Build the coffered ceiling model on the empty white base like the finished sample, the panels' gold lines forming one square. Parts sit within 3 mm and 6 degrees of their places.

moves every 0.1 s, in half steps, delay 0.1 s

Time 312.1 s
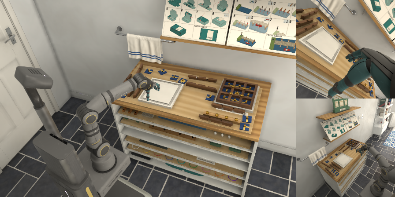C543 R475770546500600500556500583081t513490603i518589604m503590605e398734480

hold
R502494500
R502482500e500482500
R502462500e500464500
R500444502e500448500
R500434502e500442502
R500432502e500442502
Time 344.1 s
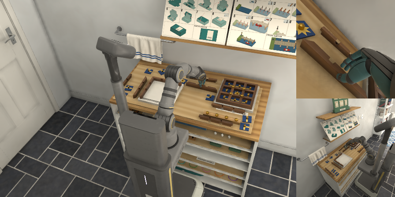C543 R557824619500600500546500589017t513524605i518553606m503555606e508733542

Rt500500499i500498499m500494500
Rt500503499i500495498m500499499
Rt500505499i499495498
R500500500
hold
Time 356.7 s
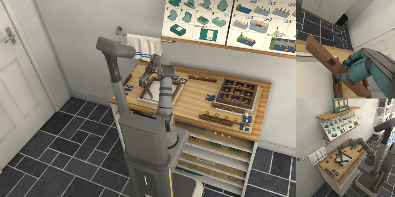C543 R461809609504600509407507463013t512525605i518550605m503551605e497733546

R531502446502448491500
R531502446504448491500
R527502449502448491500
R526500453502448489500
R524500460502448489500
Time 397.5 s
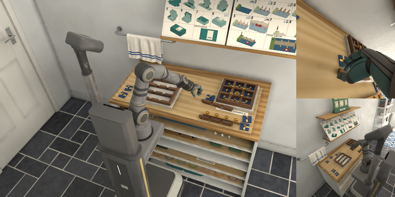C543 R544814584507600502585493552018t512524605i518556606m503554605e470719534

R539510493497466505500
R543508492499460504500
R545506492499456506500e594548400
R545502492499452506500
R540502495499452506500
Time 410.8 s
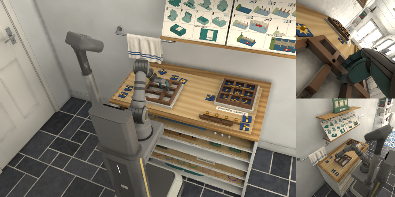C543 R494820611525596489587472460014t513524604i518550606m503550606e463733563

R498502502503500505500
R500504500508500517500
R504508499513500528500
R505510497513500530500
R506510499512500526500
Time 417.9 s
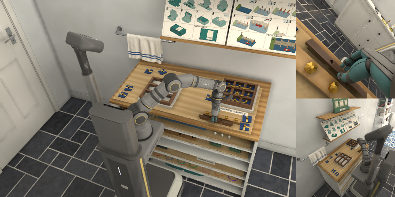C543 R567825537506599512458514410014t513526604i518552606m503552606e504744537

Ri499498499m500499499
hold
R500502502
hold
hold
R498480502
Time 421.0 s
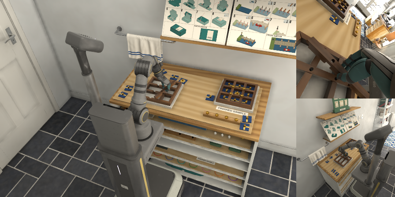C543 R492811605491599508575512435014t512525605i517551605m503551605e467723547

R427500566500454500500
R441502555500462500500
R451508544500474502500
R459514536
R471514525
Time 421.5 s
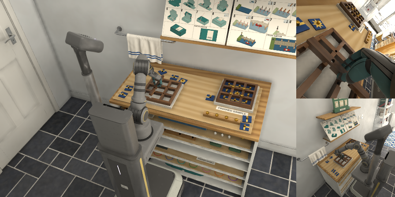C543 R480812616490599505589512456014t512525605i517551605m503551605e464726553

hold
hold
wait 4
R504498499
hold
hold
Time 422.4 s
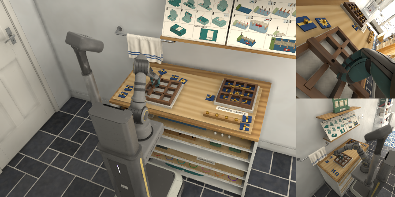C543 R476814619489599505590513458014t512525605i517551605m503551605e464727556

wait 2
R502508500499498496500
R504516499497498495500
R503520497497498495500
R502516500
R502510498
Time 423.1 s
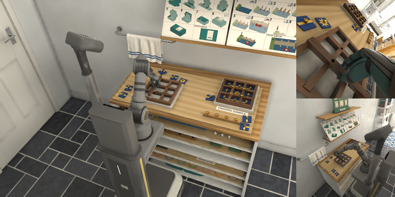C543 R476815619491599504591510459014t512525605i517551605m503551605e464728557

hold
R502502498
R502502498500500502500
R505502497507500511500
R509504496512500524500e523486474
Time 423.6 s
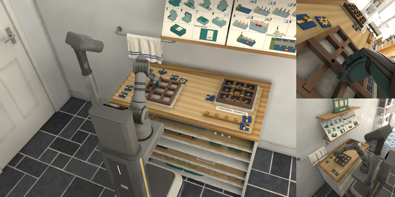C543 R477817618491600504591510459014t512525605i517551605m503551605e464728557

R513506493516500533500
R515508493517500537500
R513508495513500530500
R508508498
R504508499
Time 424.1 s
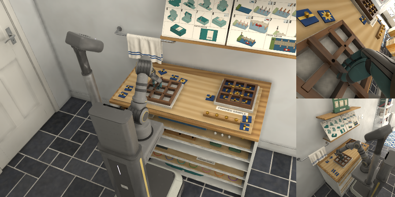C543 R478818618473595513587530461014t512525605i517551605m503551605e468726552

R502508500
R502506500
R504504499500500498500
R504502499499500496500
R503502497499500494500
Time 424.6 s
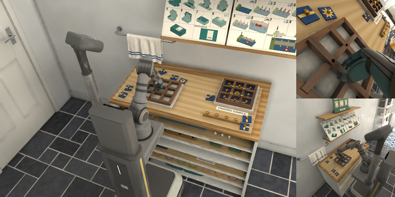C543 R478820618470594514586533461014t512525605i517551605m503551605e469726552

R500504500492500483500
R498508500487500472500
R497510503485500471500
R497510503488500474500t500503499
R497508503491500479500
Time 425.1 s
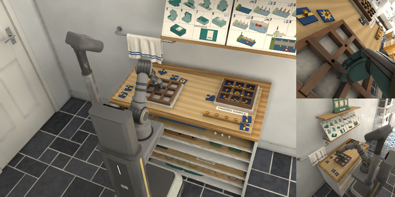C543 R478821618481598509589521460014t512525605i517551605m503551605e467728555

R497508503494500483500
hold
hold
hold
hold
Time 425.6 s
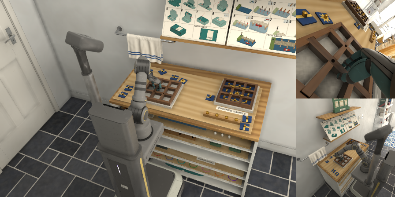C543 R478822618492600504591509459014t512525605i517551605m503551605e465730559

Rt500502499i500499500
Rt500501500
R502498500t500499500i500501500m500501500
Rt500499500m500502500
Rt500498500i500502500m500503500
R500496500t500497500i500503500m500503500
R500482500t500496500i500505500m500505500
R502464500t500498500
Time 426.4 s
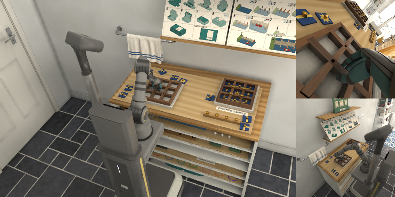C543 R478822618492600504591509459019t512522605i517553605m503554605e465730559

R510444508500498500500i500503500
R519436518500494500500
R532452534500482498500t501501500
R544474547499470496500
R557496561501460494500
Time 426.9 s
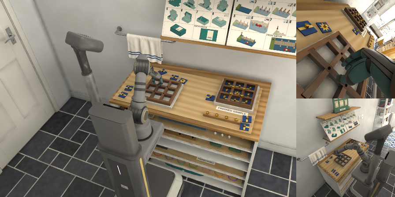C543 R481813621492600504593509464025t512521605i517558605m503558605e464728556

R566508571501454494500e528528524
R571512576501452494500
R574514580501452494500
R574514580501452494500
R574516580503452493500
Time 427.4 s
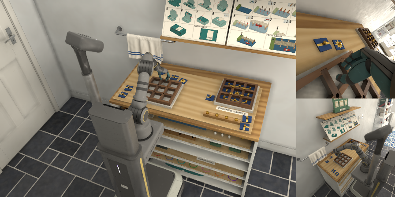C543 R493814635495600501600505493024t513521605i517558605m503558605e469733561

R574516580503452493500
R571516578501452494500
R563512568500454492500
R551512554500458492500
R540518540501470494500
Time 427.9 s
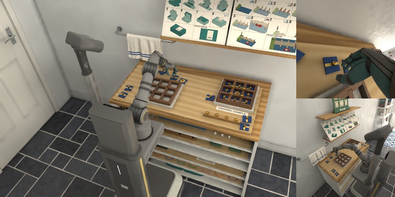C543 R506817648498600500598502522024t513521605i517558605m503558605e475741567

R532524532
R521520522
hold
hold
hold
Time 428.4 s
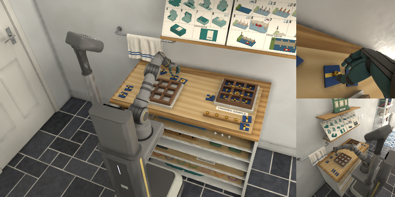C543 R512820655501600500594499534024t513521605i517558605m503558605e477747570

hold
R500500500
R500502500
R500514500500500502500
R500526500t500504500i500497500m500497500
R500538500t500506500i500495500m500495500
R500540500i500495500
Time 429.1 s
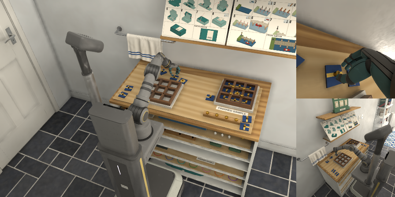C543 R512823655500600500594500534021t513523605i517556605m503556605e477748570

R500530500t500505500i500494500m500495500
Rt500505500i500494500m500495500
Rt500505500i500494500m500495500
R502502500t500502500m500495500
Rt500500499i500499499
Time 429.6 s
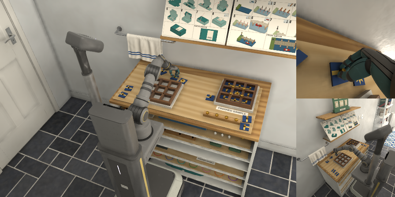C543 R512827655500600500594500534008t513529605i518549606m503550605e477750571

Rt500506498i500496498m501499499
Rt500507498
hold
R502496500
R500478498
R497456495
R485432481500500498500e497454470
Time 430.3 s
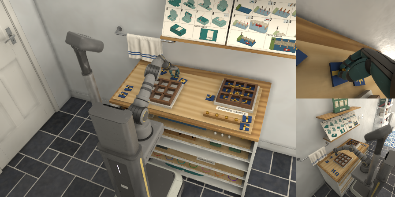C543 R512827655500600500594500534007t513530605i518548605m504549605e477750571

R469418462501500494500
R444424435505500485500
R424442411509500475500
R415466398513500466500
R417484398513500466500
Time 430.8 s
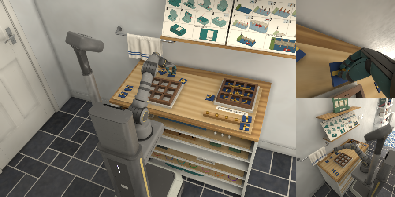C543 R505814647507600503594493534007t513530605i518548605m504549605e473736563

R429500416510500473500
R446510434
R468512460
R485508479t502505499
hold
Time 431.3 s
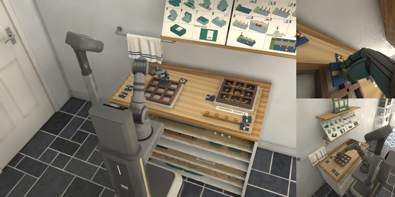C543 R493813632523597509591476533007t513530605i518548605m504549605e462726554

hold
hold
hold
R502504500498500498500
R500508498
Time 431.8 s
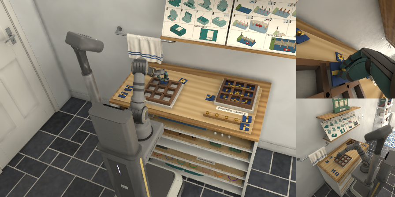C543 R492813631523597509591475533007t514529605i518548605m504549605e462726554

R500512498497502497500
R500514498499502494500
R500510498
R500508498
R497504497
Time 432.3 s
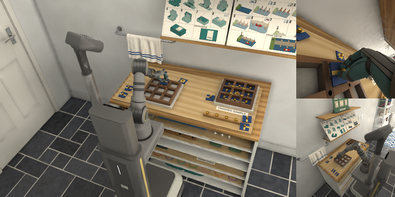C543 R491816630526596507591474533007t514529605i518548605m504549605e462727556

R497504497
R498504498499500504500
R500508500498500509500
R502510502496500511500
R504512501495500513500
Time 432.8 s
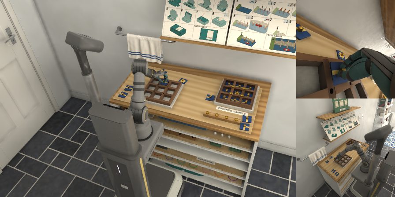C543 R491817630524597507591475533007t514530605i518549606m504550605e462727556

R506514501493500516500
R509514502494500518500
R509516502492500520500
R509514502492500520500
R509514502494500518500
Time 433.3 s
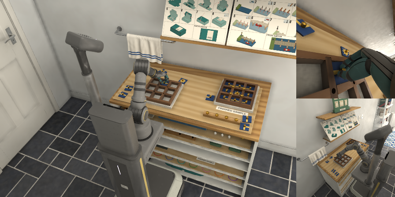C543 R492820630513599502593487534007t514530605i518549606m504550605e464728556

R506514501495500513500
R504514501496500511500
R504512501498500509500
hold
R502504500499500504500
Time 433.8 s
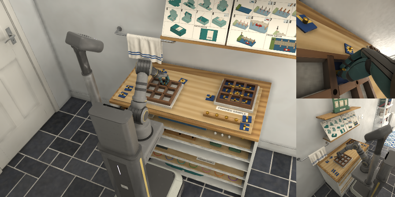C543 R492822631505600499594496534007t514530605i518549606m504550605e467729557

R500502500
hold
Rt499504499m500497499
hold
Rt500503499i500497499m500498499
R502498500t500501500i500499500m500499500
Rt501500500i500501500m500501500
Rt500499500i500502500m500502500
Rt500498500i500502500m500503500
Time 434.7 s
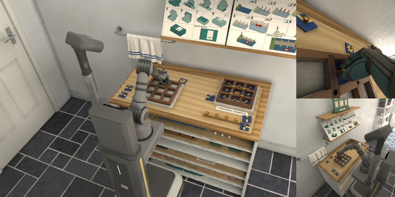C543 R492823631503600499594498534009t514529605i518550606m504550606e468729557

Rt500497500i500503500m500503500
R502496500
R502478500m500503500
R500460502e502488483
R500450518500492500500
R499454541500484500500t500498500i500502500m500501500
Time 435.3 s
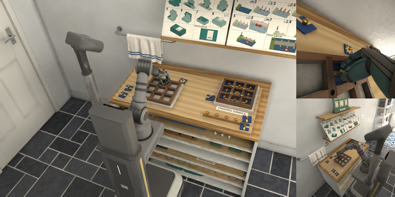C543 R492820631503600499594498534015t514526605i518553606m504554605e467728556

R498470572500470502500t499495500i500505500m500503500
R496490597498460502500m500503500
R496502616498452502500
R496508624500448502500
R495510628501448504500
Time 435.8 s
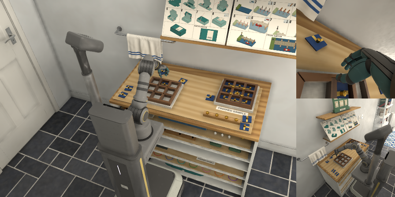C543 R492815647502600498584499554024t513521605i518558606m504557605e470732560

R494510627503446503500
R497510613501448504500
R497510595503452503500
R499516576502464502500
R499522558
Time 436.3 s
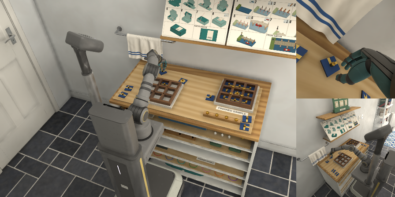C543 R490817667500600498564501577024t513521605i518558606m504557605e475747571

R500520537
hold
R502504508
hold
hold
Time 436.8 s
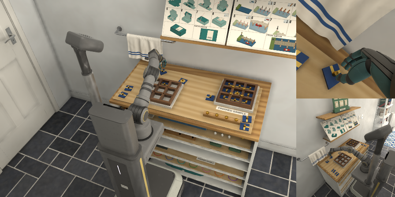C543 R490820675500600499556500583024t513521605i518558606m504557605e475756575

hold
R500514498500500502500
R500528498t500506500i499496500m500497500
R502540498t500508500i499494500m500495500
R502542500t500508500i500493500m500495500
R502530500t500507500i500493500m500495500
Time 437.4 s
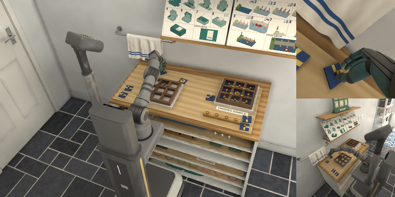C543 R490824675500600499556501583017t513525605i518555606m504555605e475757576

R500518500t500502499i500493499m500495500
Ri500498499m500495500
Rm500495500
hold
Rt500506499i500496499m500499499
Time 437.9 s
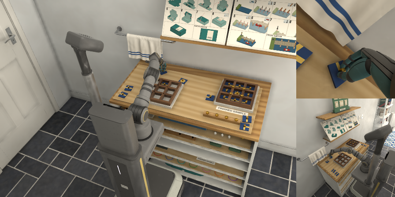C543 R490828675500600500556501583008t513528605i518550605m504548606e475759577

Rm500500499
hold
R502496500m500499499
R502480498
R499460494e508480488
R491434478
R484420458500504500500
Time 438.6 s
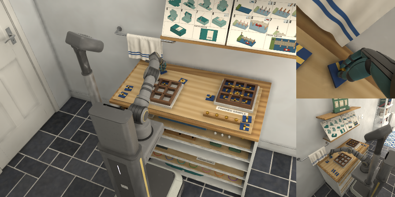C543 R490826675500600499556501583007t512529605i518549605m504549605e475758576

R479428445498516498500
R473450434493528497500
R465472418488540494500
R456484399488546492500
R450490382488548492500
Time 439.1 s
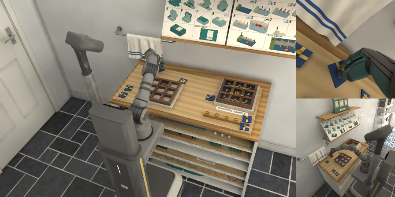C543 R486814665500600497565502576007t512529605i518549605m504549605e474744569

R448492372488550492500e459434454
R447494368488550491500e461444454
R445494369488550491500e462452458
R443494369487548489500e462458459
R443494369487548489500
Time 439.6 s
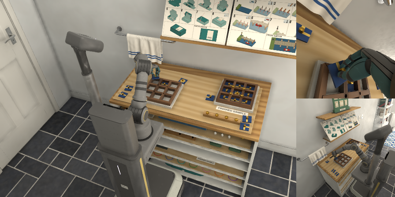C543 R477813644503599490584502553007t512529605i518549605m504549605e465731561

R446494373489548486500
R450494380489548486500
R456496399489544488500
R465500418490538490500
R471508435492526494500
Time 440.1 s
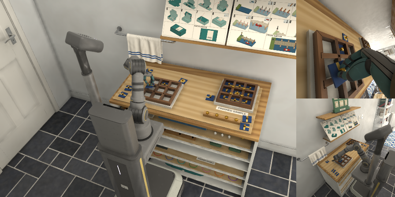C543 R466811617507598481598497521007t512529605i518549605m504549605e458725554

R477514446t502505498i499496499
R485514462
hold
hold
hold
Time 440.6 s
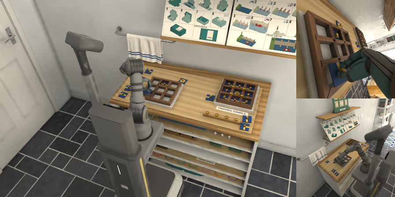C543 R461813607508597478599494510007t514530604i518550606m504548605e456724552

Rt500504499
hold
hold
R500498500500496500500
R500498500502490498500
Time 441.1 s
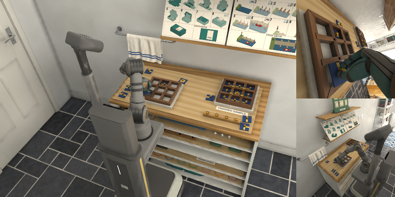C543 R461814607508597477599494510007t514529604i518549606m504548605e456724552

R500498500502484498500
R500498500504480499500
R502500500504480499500
R502498500502482500500t499505499
hold
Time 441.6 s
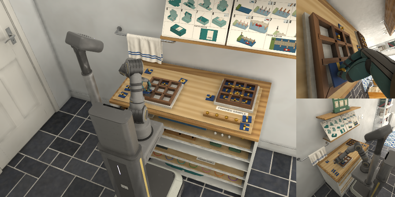C543 R461813607511597479598493518007t514529604i518549606m504548605e455723550

R502498500
hold
hold
R502504500502498500500
R502510500
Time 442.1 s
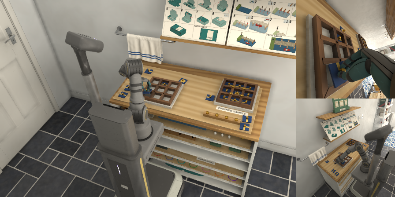C543 R461813607512597480597493524007t513529605i518549606m504548605e455722549

R502514498
R502514500
R500510500
R501506504
R499504504
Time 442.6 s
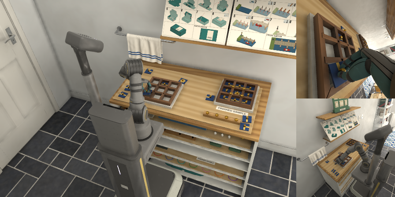C543 R461816607513597481596492525007t513529605i518549606m504548605e455723550

hold
R500506502504500501500
R502508500509500502500
R502510498512500506500
R503512495513500505500
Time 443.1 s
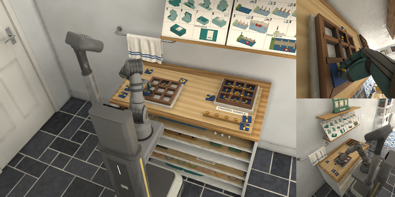C543 R461817607512598483597492525007t513530605i518549606m503548605e455723551

R503514495516500507500
R505514495518498506500
R505514495520498508500
R505514493520500508500
R503514493518500506500
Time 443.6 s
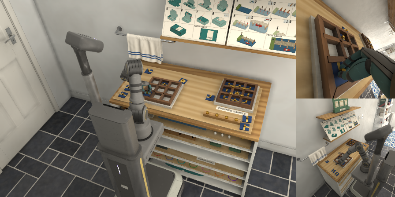C543 R461819607509599493597493525007t513529605i518549606m503549605e455721547

R503516493513500505500
R503514495509500504500
R503514495507500505500
hold
hold
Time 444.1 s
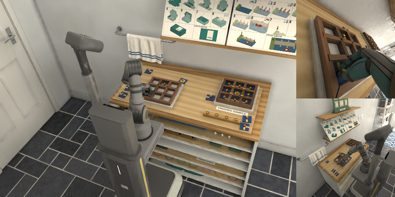C543 R461822606505600503597494524007t513529605i518549606m503549605e455720545

hold
hold
Rt500503499i500497499
Rt500501500i500499500m500499500
R502498500t500499500i500501500m500501500
